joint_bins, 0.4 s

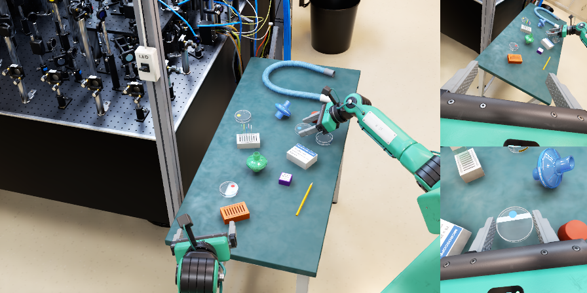R joints 53 32 -17 41 -105 57 -57, 857 -473 33, 69 41 -60, 52 -86 1, 59. L joints 36 39 -5 130 -112 81 13, 559 213 316, 65 -62 -44, -64 -76 13, 110. Torso joints 531. Base. Camera -123 713 1332, 57 -47 -67, -67 -74 -5

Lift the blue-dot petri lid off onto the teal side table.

131 126 128 120 130 128 121 129 128 128 128 128 128 128 128 255 128 128 128 128
